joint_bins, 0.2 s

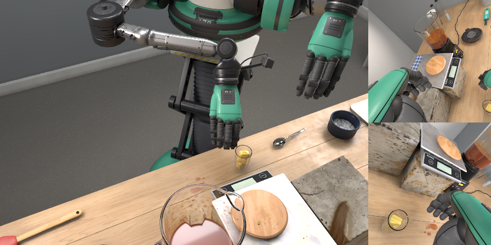R joints 92 4 -91 100 -128 81 -100, 406 171 138, 1 1 -100, 94 34 1, 63, tips 15 8 124, 21 86 125, 4 86 125, -12 87 122, -28 88 109. L joints 19 105 17 120 103 -77 34, 393 315 359, -1 -5 -100, -100 4 1, 73, tips 15 -4 125, 21 -92 126, 4 -93 125, -12 -91 122, -27 -93 108. Torso joints 321. Camera 1017 274 822, -64 -24 -73, -35 94 0

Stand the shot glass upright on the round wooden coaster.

130 157 129 150 131 125 122 166 128 128 128 128 128 128 128 128 128 128 128 128 128 128 128 139 91 107 145 104 127 133 156 128 115 128 128 135 129 128 132 128 128 131 128 128 128 128 128
